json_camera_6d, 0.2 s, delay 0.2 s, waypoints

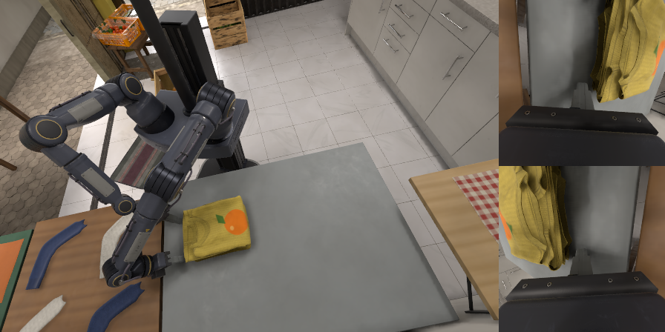R -288 225 963, 71 40 59, -70 50 50, 0. L -257 349 880, 64 14 76, 70 -50 -50, 0. Base. Camera 911, -14 -51 -85
{"right": {"position": [-0.288, 0.225, 0.963], "rotation": [0.094, 0.768, -0.634, -0.702, 0.503, 0.505], "gripper": 0.000}, "left": {"position": [-0.257, 0.349, 0.880], "rotation": [-0.309, -0.854, 0.419, 0.704, -0.501, -0.503], "gripper": 0.000}, "base": [0.000, 0.000, 0.000]}

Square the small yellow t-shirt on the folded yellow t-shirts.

{"right": {"position": [-0.289, 0.224, 0.962], "rotation": [0.094, 0.768, -0.634, -0.702, 0.502, 0.505], "gripper": 0.000}, "left": {"position": [-0.256, 0.349, 0.880], "rotation": [-0.308, -0.853, 0.422, 0.705, -0.502, -0.501], "gripper": 0.000}, "base": [0.000, 0.000, 0.000]}
